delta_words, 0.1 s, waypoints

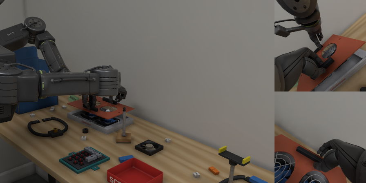R -91 540 1497, -18 95 25, 65 -8 76, 26, tips 13 21 104, 20 60 105, 5 60 105, -8 34 55, -18 33 50. L -192 542 1418, 15 98 17, -67 22 -71, 6, tips 12 -29 104, 17 -48 105, 3 -48 106, -11 -48 102, -23 -44 92. Base. Camera 629, 1 31 95, 100 -3 0

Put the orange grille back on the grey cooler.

R down 5 tipaway 0 close 1t500499500i500498500m500498500r500500501l500500500 L right 1 up 1 tipaway 0 close 6t503465480i499525486m501513493r501505498l500499500 B500500500
